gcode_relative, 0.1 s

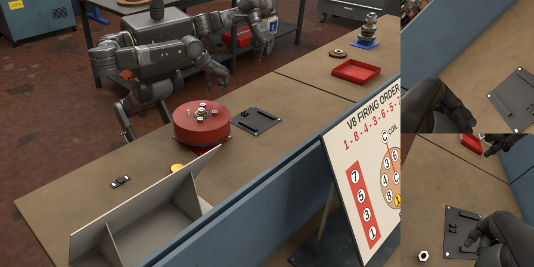R 423 44 973, 0 0 -100, 29 96 0, 21, tips 15 22 124, 15 71 125, 6 44 74, -10 40 66, -21 39 59. L 419 257 1046, 0 -1 -100, -100 -2 0, 0, tips 21 -44 81, 18 -48 125, 6 -44 74, -10 -40 66, -22 -39 60. Base. Camera 1424 -686 1639, -69 44 -58, 56 83 -3

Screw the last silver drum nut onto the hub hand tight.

T1 G91 G1 X-4.1 Y3.5 Z-4.5 A-0.1 B0.0 C3.5 S20.7
